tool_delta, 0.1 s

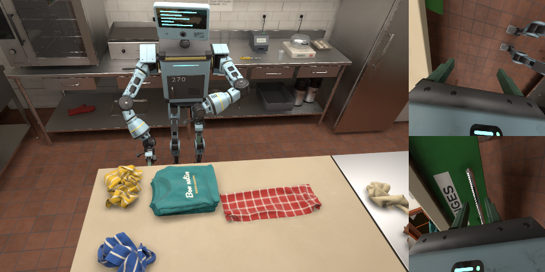R -322 1283 1067, 12 41 -90, -4 91 41, 36. L -10 1100 1227, 0 100 -1, -10 1 99, 97. Base. Camera 2004, 2 67 75, 100 -3 0

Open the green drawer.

R500500505 L500500500 B500500500
